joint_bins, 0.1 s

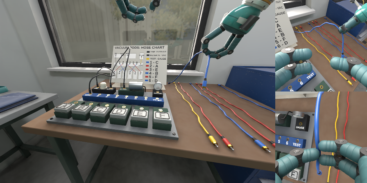R joints 87 76 -67 91 -82 64 -54, 588 -277 238, 41 28 -87, 4 -96 -29, 0, tips 0 -11 129, 12 5 131, -12 4 131. L joints 76 44 -35 108 -111 62 -65, 532 -34 356, 49 -73 -47, -79 -60 12, 25, tips 0 22 129, 12 -21 131, -12 -20 130. Torso joints 480. Base. Head 0 23. Camera 201 0 251, 92 0 -39, 0 -100 0

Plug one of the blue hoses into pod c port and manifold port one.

125 134 130 135 121 118 124 0 128 128 128 128 128 128 128 128 128 133 116 122 121 119 127 136 51 128 128 128 128 128 128 128 128 128 128 128 128 128 128 128
